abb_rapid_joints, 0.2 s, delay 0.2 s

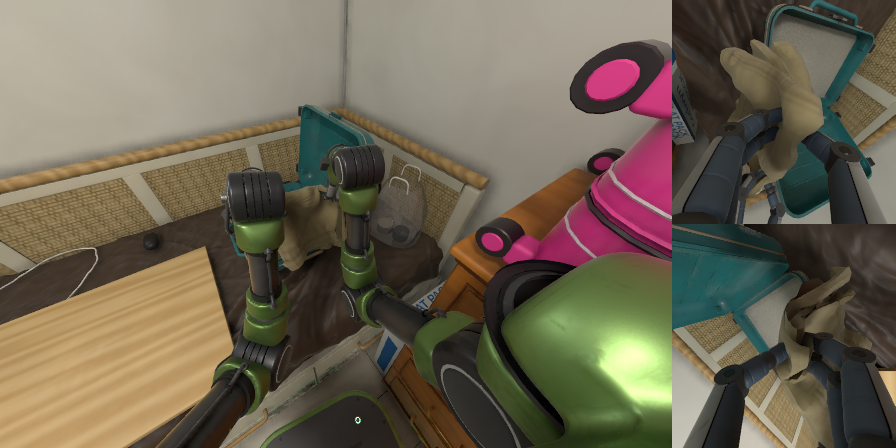R joints -1 38 136 -10 -104 -168, 592 -230 359, 51 4 -86, -83 29 -48, 2, tips 0 -2 142, 12 20 144, -12 14 148. L joints -39 42 122 -35 -101 -149, 568 -70 358, 46 -24 -86, 88 27 40, 3, tips 0 12 146, 12 -7 147, -12 -10 146. Torso joints 238. Base. Head -24 44. Camera 109 -35 725, 65 -29 -70, -41 -91 0
T_ROB_R: MoveAbsJ [-0.7,37.7,135.6,-9.9,-104.0,-168.0], vmax, fine, tool0;
T_ROB_R: g_MoveTo 2.1;
T_ROB_R: Set_thumb [0.0,-1.8,142.1];
T_ROB_R: Set_index [11.5,20.4,144.3];
T_ROB_R: Set_middle [-11.5,14.5,148.4];
T_ROB_L: MoveAbsJ [-38.7,42.0,122.0,-35.3,-100.6,-148.6], vmax, fine, tool0;
T_ROB_L: g_MoveTo 3.3;
T_ROB_L: Set_thumb [0.0,12.0,145.8];
T_ROB_L: Set_index [11.5,-6.6,146.7];
T_ROB_L: Set_middle [-11.5,-10.2,146.4];
Set_torso [237.6];
Set_base [0.0,0.0,0.0];
Set_head [-24.0,44.0];

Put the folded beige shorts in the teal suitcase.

T_ROB_R: MoveAbsJ [-1.2,32.8,136.3,-10.5,-99.9,-167.2], vmax, fine, tool0;
T_ROB_R: g_MoveTo 0.0;
T_ROB_R: Set_thumb [0.0,18.6,129.2];
T_ROB_R: Set_index [11.5,7.3,139.9];
T_ROB_R: Set_middle [-11.5,-14.6,134.1];
T_ROB_L: MoveAbsJ [-38.7,37.8,123.0,-35.7,-97.7,-146.3], vmax, fine, tool0;
T_ROB_L: g_MoveTo 0.0;
T_ROB_L: Set_thumb [0.0,-19.0,127.6];
T_ROB_L: Set_index [11.5,17.6,133.2];
T_ROB_L: Set_middle [-11.5,13.0,134.4];
